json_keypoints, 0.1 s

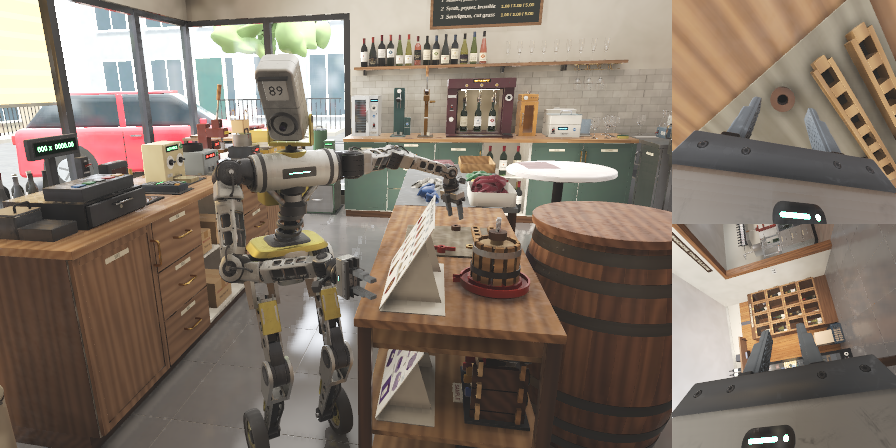R 565 11 143, 98 19 0, 0 1 -100, 35. L -71 809 80, 0 24 -97, 100 2 1, 62. Base. Camera 1538 -542 645, -87 41 -28, 43 90 -2
{"right": {"points": [447.3, -12.1, 143.1, 565.0, 10.6, 170.8, 565.1, 11.1, 116.2]}, "left": {"points": [-71.6, 780.1, 196.3, -30.6, 809.9, 80.1, -112.4, 808.5, 79.7]}, "base": [0.0, 0.0, 0.000]}

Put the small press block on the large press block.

{"right": {"points": [447.5, -12.2, 143.0, 565.3, 10.4, 170.8, 565.4, 10.9, 116.2]}, "left": {"points": [-71.5, 783.4, 184.8, -31.7, 814.2, 68.4, -113.5, 812.3, 68.7]}}
